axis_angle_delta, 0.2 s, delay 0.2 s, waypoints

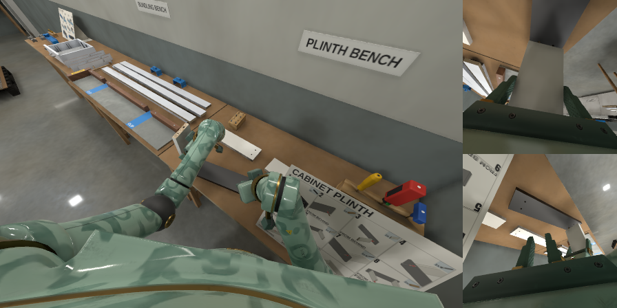R 342 -7 214, 50 27 -82, -50 86 -2, 22. L 500 267 144, 16 63 -76, -97 25 0, 90. Base. Head 9 53. Camera 104 12 671, 60 10 -79, 16 -99 0

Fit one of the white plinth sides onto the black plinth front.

right position: 0.1 0.0 0.0; rotation: -0.09 1.00 0.00 0.2
left position: 0.0 0.0 -0.8; rotation: -0.13 0.96 -0.24 0.2; gripper: 7.9
base: 0.0 0.0 0.0
